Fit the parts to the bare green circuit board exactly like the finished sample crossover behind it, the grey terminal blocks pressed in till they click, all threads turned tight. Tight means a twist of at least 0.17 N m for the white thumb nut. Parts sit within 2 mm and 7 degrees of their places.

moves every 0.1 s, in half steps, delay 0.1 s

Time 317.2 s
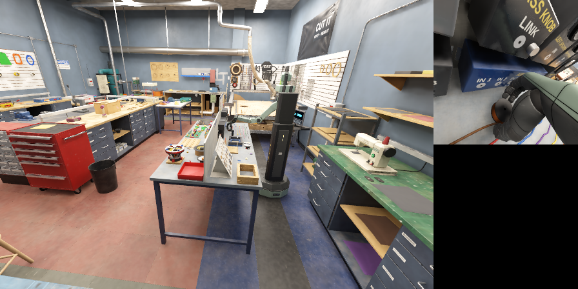C522 R554708928499600502443498582064t519514648i531597650m508597649r486548579e657651876

R499498497
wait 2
R500500500
Rt500502500i500498500m500499500
Rt500506500i500495500m500495500
Rt500509500i500492500m500492500
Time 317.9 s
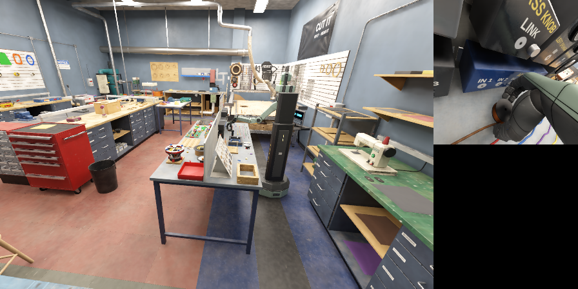C522 R553708927499600502443498582062t519515648i531596650m508597649r486548579e657651876

Rt500511500i500490500m500490500
Rt500506500i500498500
Rt501503500i500499500m500500499r500500499
Rt501512498i499496499m500497498r500500497
Rt502519496i499492498m500493497r500500496
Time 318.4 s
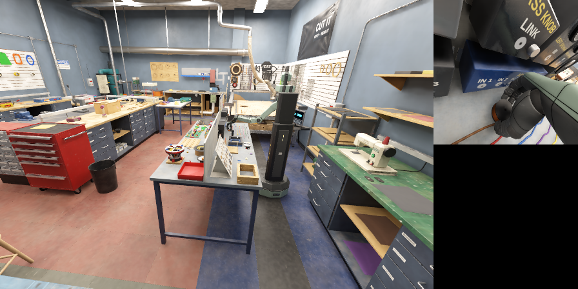C522 R553708927499600502443498582050t519521649i531590650m508591650r486548579e657651876

R500498500m500492498
R500488500t501520496i499488498m500489498r500500497
R500474500r500500497
R500454500t501519497r500500497
R502434501r500501497
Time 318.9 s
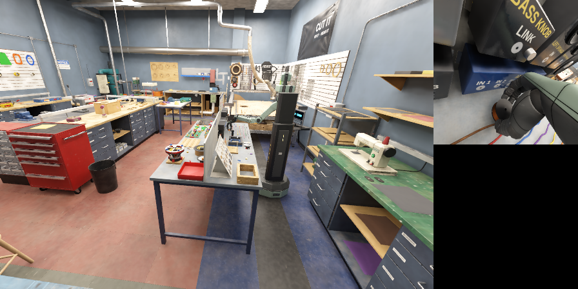C522 R553705927499600502443498582047t520523648i531589650m508590650r487549573e657651876

R513416505t501520496r500501497
R528410510
R561430519503498499500i499490499r500501497
R592454528504496499500
R613472535506496500500
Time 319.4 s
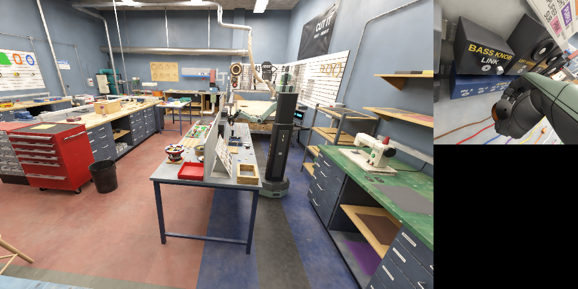C522 R563685930498600504442496581047t519523649i531589650m508590650r486550569e660654876

R624474539507496498500i498490498r500502499
R628478539507498498500
R630478539507498498500
R630480541506496496500
R630478541506496496500
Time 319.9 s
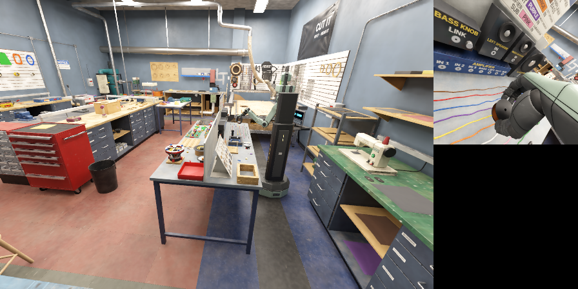C522 R597678941498599510439490579047t519523649i531589650m508590650r486552568e682666875

R630478541507496498500
R630478539507496498500
R630478539507498498500
R630478539507498498500
R626480540508496496500
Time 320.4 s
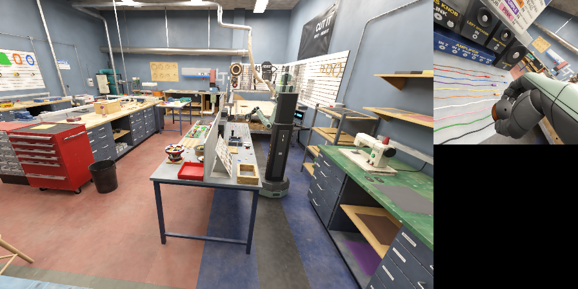C522 R632672952497599517436486576047t519523649i531589650m508590650r486552568e700671873

R624480539508496496500
R620480538507498498500
R617480535505498498500
R613480533505498498500
R611480535507498498500
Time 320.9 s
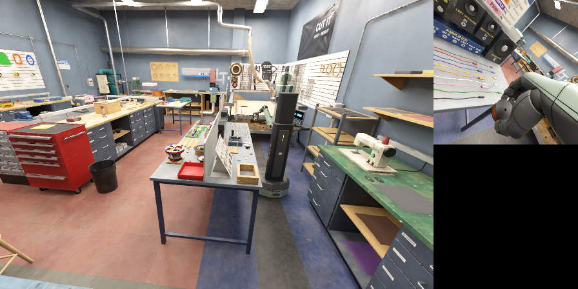C522 R665666962497597523433482572047t519523649i531589650m508590650r486552568e711673871

R611482535507498498500
R611480535505498498500
R609480534505498498500
R601482531505498498500
R590484527505498498500
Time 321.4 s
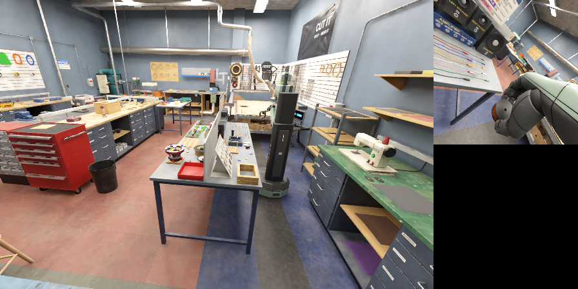C522 R695661972497596528431478569047t519523649i531589650m508590650r486552568e718672876

R567488521
R540492512503500499500
R519496507
hold
hold
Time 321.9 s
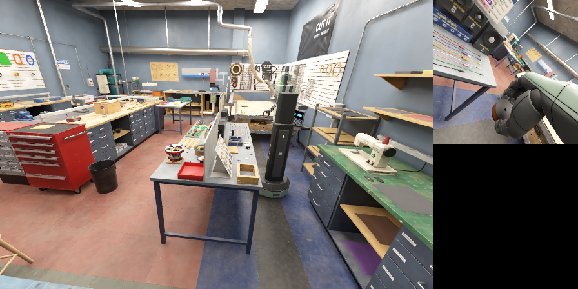C522 R708659976497595531430476568047t519523649i531589650m508590650r486552568e723671881

hold
hold
hold
B498500500
B495500500
B491500499
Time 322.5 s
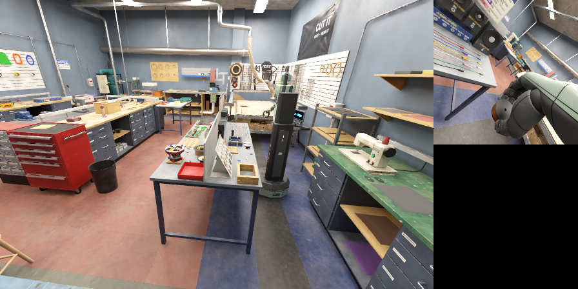C522 R708659976498595531430476568047t519523649i531589650m508590650r486552568e723671881

B488500499
B485500498
B482500498
R501498498 B479500497
B477500497
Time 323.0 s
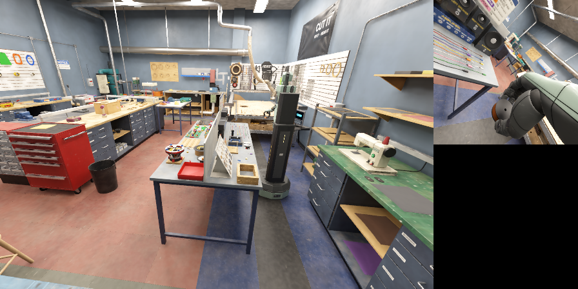C522 R709659968498595531431476568047t519523649i531589650m508590650r486552568e724671874

B474500497
B470500497
B467500496
B465500496
B463500496
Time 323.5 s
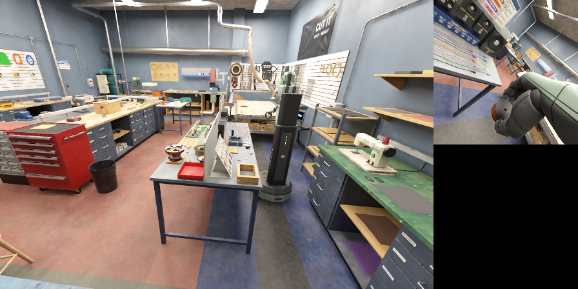C522 R712659952498595531431476569047t519523649i531589650m508590650r486552568e725671859

B460500495
B457500495
B455500495
B453500495
B451500494
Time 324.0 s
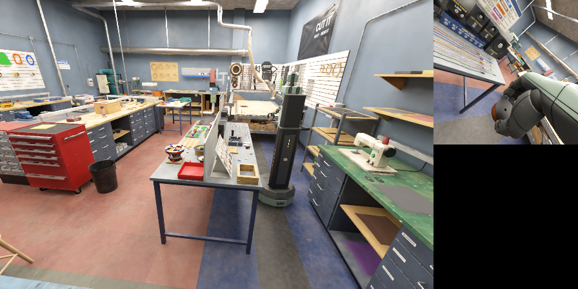C522 R716659929499595531433476570047t519523649i531589650m508590650r486552568e727671836

B448501494
B446501493
B445500495
B443500496
B441500494
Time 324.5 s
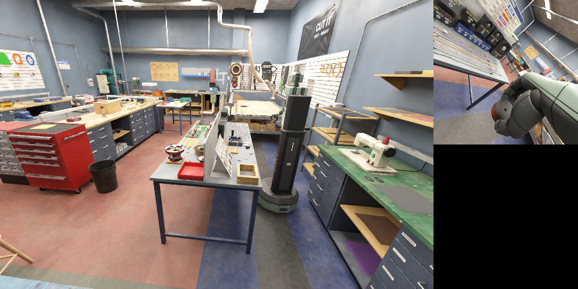C522 R720659899499595531434476571047t519523649i531589650m508590650r486552568e729671807

B440501493
B439501493
B437501494
B436500494
B435500494
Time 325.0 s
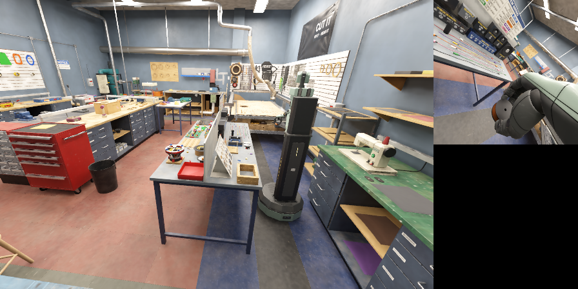C522 R724659865500595531436476573047t519523649i531589650m508590650r486552568e731671773

B434501493
B433501492
B433501494
B433500494
B432500494
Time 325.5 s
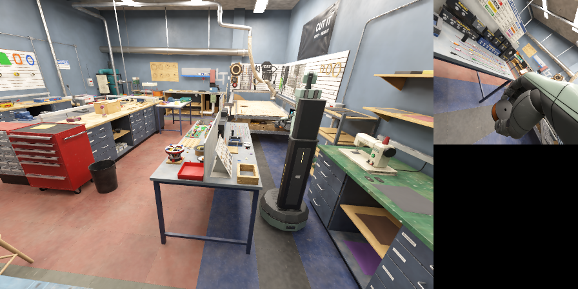C522 R728659828501595531438476575047t519523649i531589650m508590650r486552568e732671736

B432501492
B432501491
B433501494
B433500495
B433500494
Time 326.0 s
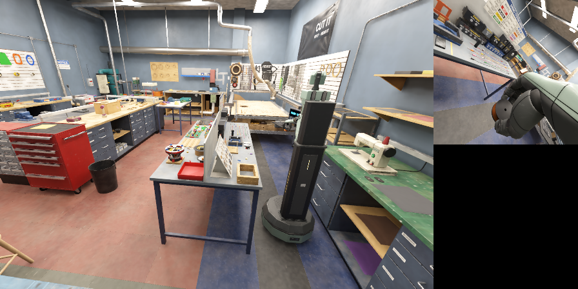C522 R730659791502595531440476577047t519523649i531589650m508590650r486552568e731671698

B434501492
B435501492
B435500494
B436500495
B438501493
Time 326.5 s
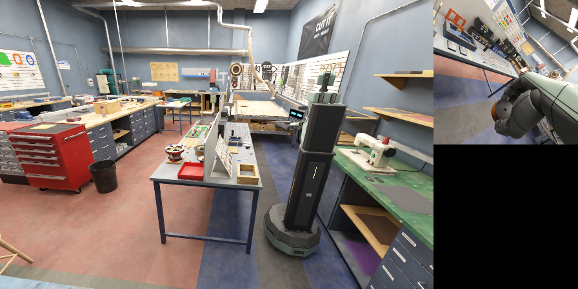C522 R731659754503595531442476578047t519523649i531589650m508590650r486552568e730671661

B439501492
B440500494
Rt500520496m500491498 B442500495
B444500494
B445500494
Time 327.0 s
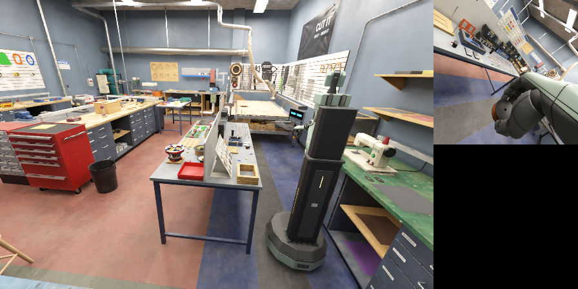C522 R731659721503595531444476580047t519523649i531588650m508590650r486552568e728671628

B447500494
B449501493
B451501494
B453500497
B456500497
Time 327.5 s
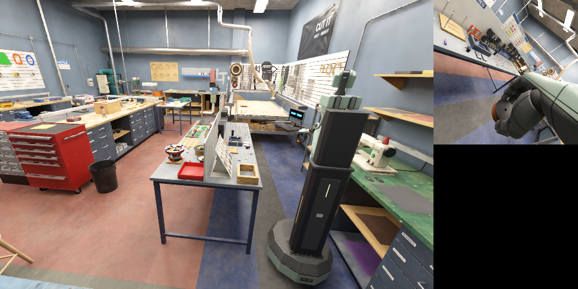C522 R731659692504595531446476581047t518523649i531588650m508590650r486552568e726671599

B459500495
B461500495
B463500496
B466500496
B469500496
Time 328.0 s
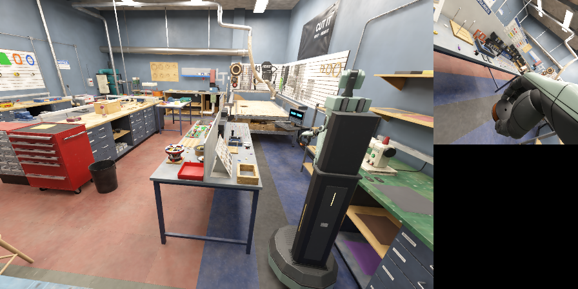C522 R730659670505595531447476582047t518523649i531588650m508590650r486552568e723671576

B472500497
B474500497
B477500497
B480500498
Rt502520496 B484500498
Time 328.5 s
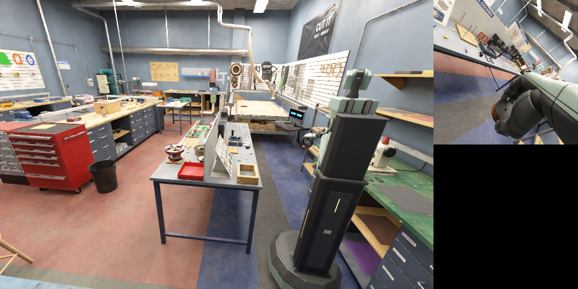C522 R729659655505595531448476582047t518523649i531588650m508590650r486552568e721671561

B487500498
B490500499
B492500499
B495500499
hold
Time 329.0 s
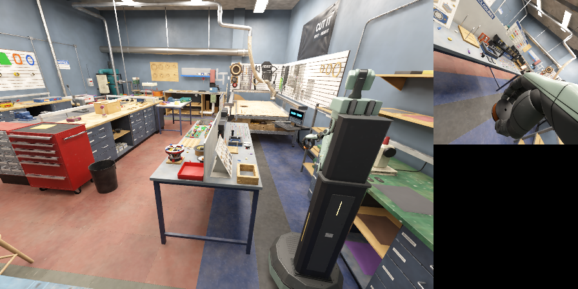C522 R729659649505595530449476583047t519523649i531589650m508590650r486552568e720671554

hold
hold
hold
hold
hold
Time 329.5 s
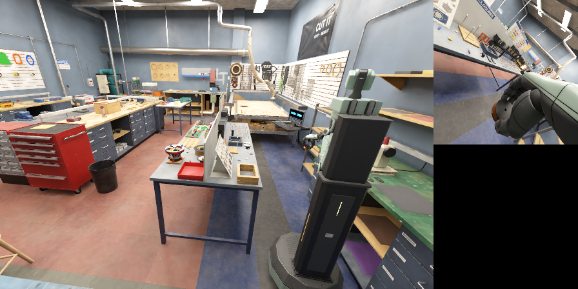C522 R729659649505595530449476583047t519523649i531589650m508590650r486552568e720671553

B499500498
B497500495
B494500489
B490500484
B487500479
